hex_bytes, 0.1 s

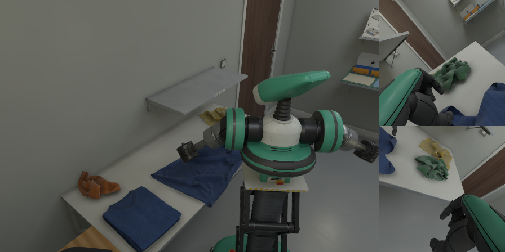R 647 1020 1449, -2 100 7, -42 -8 90, 25, tips 15 19 124, 15 75 126, 6 44 74, -10 41 66, -21 39 60. L 270 1073 1535, 23 89 38, -45 45 -77, 22, tips 15 -21 124, 15 -73 125, 6 -44 74, -10 -40 66, -21 -39 60. Base. Camera 1170, -1 53 85, 100 2 0

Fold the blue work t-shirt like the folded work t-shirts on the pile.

800800800800800800BC08008008008008008008008008008008008008008008006FB86D7BE83380980DC46800800800800800800800800800800800800800800800800800800
